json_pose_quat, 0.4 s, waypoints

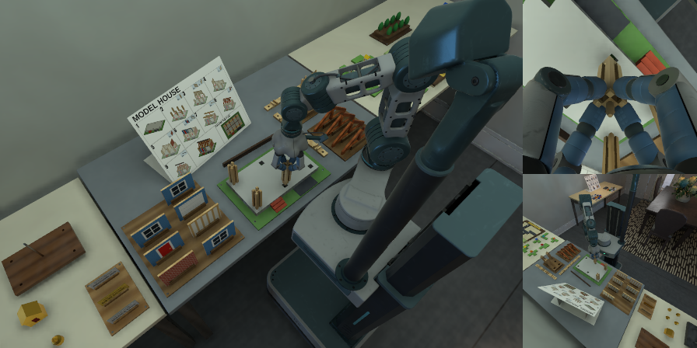R 314 61 960, 0 -1 -100, 0 100 -1, 18, tips 0 -18 157, 18 0 157, 0 19 157, -18 0 157. Base. Camera -113 533 1819, 43 -36 -82, -64 -76 0
{"arm": {"position": [0.314, 0.061, 0.960], "rotation": [0.001, -0.001, 1.000, -0.004], "gripper": 0.018, "thumb": [0.000, -0.018, 0.157], "index": [0.018, 0.000, 0.157], "middle": [0.000, 0.019, 0.157], "ring": [-0.018, 0.000, 0.157]}, "base": [0.000, 0.000, 0.000]}

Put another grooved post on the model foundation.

{"arm": {"position": [0.313, 0.063, 0.959], "rotation": [-0.001, -0.002, 1.000, -0.001], "gripper": 0.003, "thumb": [0.000, -0.009, 0.152], "index": [0.003, 0.000, 0.149], "middle": [0.000, 0.006, 0.151], "ring": [-0.004, 0.000, 0.150]}}
